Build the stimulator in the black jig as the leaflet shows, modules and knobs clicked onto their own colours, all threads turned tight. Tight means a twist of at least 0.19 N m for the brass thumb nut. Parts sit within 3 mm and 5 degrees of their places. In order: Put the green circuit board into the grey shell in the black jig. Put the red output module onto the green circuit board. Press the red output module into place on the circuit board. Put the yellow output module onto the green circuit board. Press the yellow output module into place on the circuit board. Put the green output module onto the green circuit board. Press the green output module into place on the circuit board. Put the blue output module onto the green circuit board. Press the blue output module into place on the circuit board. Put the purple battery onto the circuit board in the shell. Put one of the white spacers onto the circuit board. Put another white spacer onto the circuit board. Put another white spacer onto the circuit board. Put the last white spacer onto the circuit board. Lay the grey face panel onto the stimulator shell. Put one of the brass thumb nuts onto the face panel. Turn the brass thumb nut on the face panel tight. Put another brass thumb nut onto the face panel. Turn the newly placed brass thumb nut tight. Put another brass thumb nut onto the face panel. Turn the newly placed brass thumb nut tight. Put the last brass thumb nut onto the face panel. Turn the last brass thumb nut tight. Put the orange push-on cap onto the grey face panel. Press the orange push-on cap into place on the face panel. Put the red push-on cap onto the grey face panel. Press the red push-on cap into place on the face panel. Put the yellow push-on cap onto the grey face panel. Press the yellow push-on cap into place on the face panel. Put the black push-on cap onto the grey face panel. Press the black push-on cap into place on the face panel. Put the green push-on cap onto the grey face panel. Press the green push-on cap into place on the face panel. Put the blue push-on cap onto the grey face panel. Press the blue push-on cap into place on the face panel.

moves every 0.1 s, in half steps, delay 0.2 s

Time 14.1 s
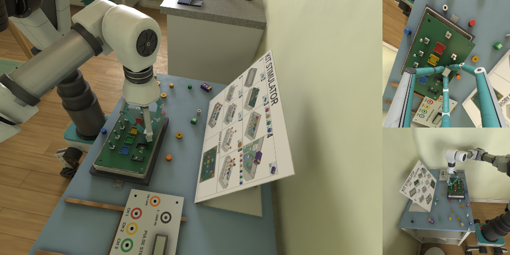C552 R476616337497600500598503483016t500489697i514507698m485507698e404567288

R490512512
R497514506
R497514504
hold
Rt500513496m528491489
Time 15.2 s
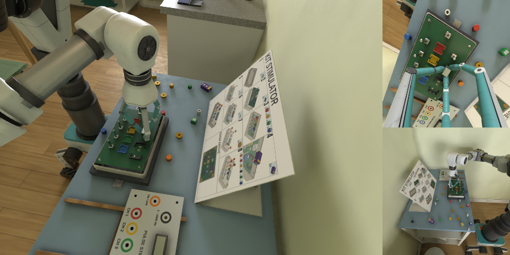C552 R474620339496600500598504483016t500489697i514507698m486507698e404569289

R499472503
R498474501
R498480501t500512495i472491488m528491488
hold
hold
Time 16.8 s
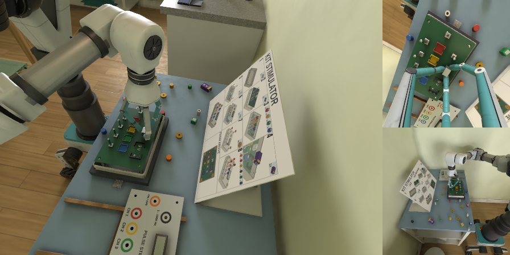C552 R474620340492600500598507482016t500490697i514507698m486508698e406566289

R496498502
hold
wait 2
R499488503
R499480503
R499476503
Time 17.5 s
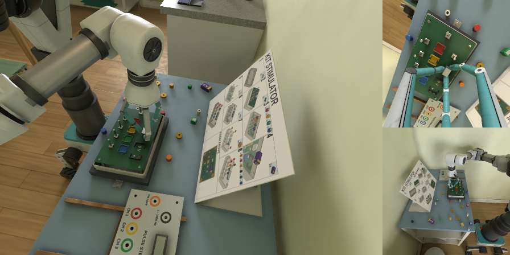C552 R474621340493600500598507482016t500490697i514507698m486508698e405566289

R499476503
R499482503
hold
hold
hold
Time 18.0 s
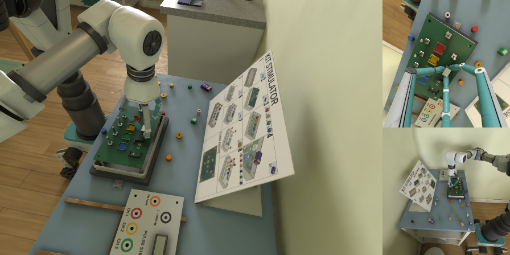C552 R474617340493600500598507482016t500490697i514507698m486508698e406565289

R498502501500498504500
R498506501501498506500
R498510501
R498512501
R497512504t500510496m529491488
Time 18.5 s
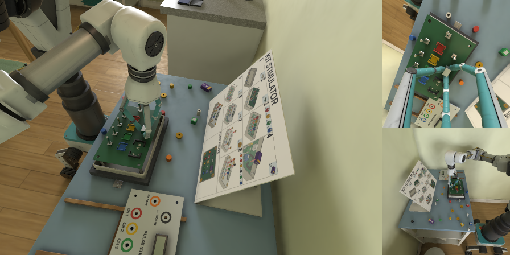C552 R474618339490600500598510483016t500490697i514508698m486508698e407566289

R497514504
hold
hold
hold
hold
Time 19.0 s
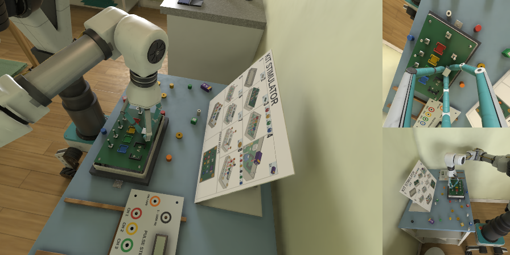C552 R474621339490599500598510483016t500490697i514507698m486508698e406567289

R499506503
R498514501
R498522501
R498524501
R499524503
R499524503
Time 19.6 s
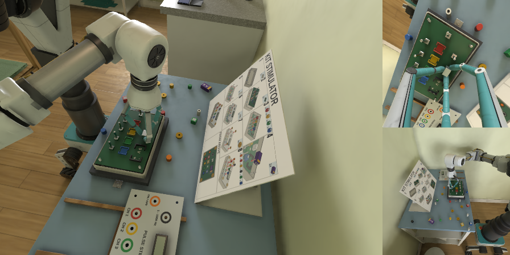C552 R474624339490599500598510483016t500490697i514507698m486508698e406568289

R499524503t500509497i471492488
R497522504
R497514504
hold
hold
